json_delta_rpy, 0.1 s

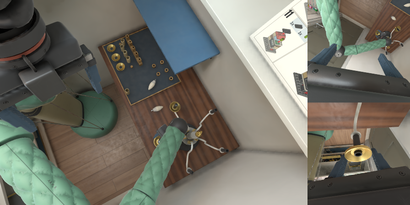R 657 -394 242, -41 -27 -87, 55 -84 1, 64. L 464 -317 932, -6 -28 -96, 83 51 -20, 110. Base. Camera 601 -400 1215, 5 24 -97, 99 -11 2

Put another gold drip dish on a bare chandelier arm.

{"right": {"position": {"x": 0.0, "y": 0.0, "z": -3.9}, "grip": 0.54}}
